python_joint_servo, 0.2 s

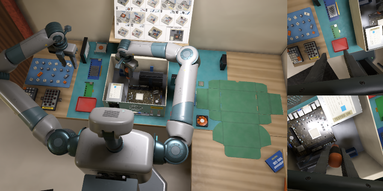R joints 102 10 -107 91 -79 75 110, 595 39 1015, 0 1 -100, 53 85 1, 29. L joints 111 57 -85 114 -69 106 -126, 500 318 1218, 0 0 -100, -12 -99 0, 50. Torso joints 762. Base. Camera -240 -151 2401, 45 5 -89, 9 -100 -1
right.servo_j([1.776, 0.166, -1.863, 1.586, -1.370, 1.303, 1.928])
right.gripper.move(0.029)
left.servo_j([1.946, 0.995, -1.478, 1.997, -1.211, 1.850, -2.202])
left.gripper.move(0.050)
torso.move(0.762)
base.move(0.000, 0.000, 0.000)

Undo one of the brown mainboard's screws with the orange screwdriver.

right.servo_j([1.768, 0.163, -1.868, 1.580, -1.376, 1.298, 1.986])
right.gripper.move(0.020)
left.servo_j([1.945, 0.994, -1.478, 1.995, -1.212, 1.850, -2.203])
